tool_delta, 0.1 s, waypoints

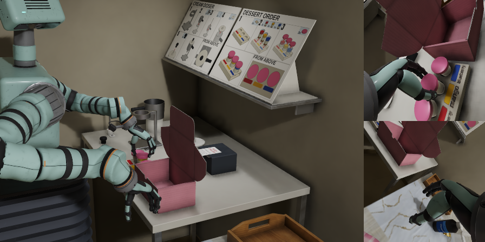R -104 629 1069, 0 100 0, 78 0 63, 64, tips 12 1 105, 18 77 105, 3 77 105. L -143 687 1599, 0 100 0, -99 0 12, 43, tips 12 -9 104, 18 -64 106, 3 -65 105. Base. Camera 765, 0 33 94, 100 -1 0

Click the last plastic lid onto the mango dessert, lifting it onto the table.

R500500500500501500499t500501500i500500500m500500500 L500500470501500500485t502475495i499516497m501510498 B500500500
